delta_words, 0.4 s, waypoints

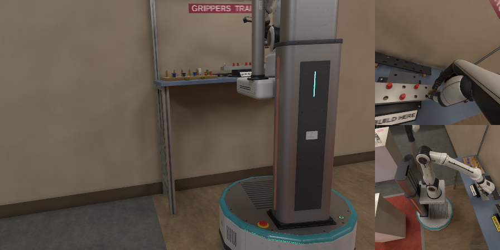R 473 -52 1812, -1 100 4, 27 -4 96, 0, tips 31 52 178, 30 79 176, 8 57 91, -14 53 83, -30 53 78. Base. Camera 934, -1 21 98, 100 5 0

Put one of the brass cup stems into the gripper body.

R right 2 down 8 tipright 1t501519494i500484493m500500500r499499501l501499501 B500500500
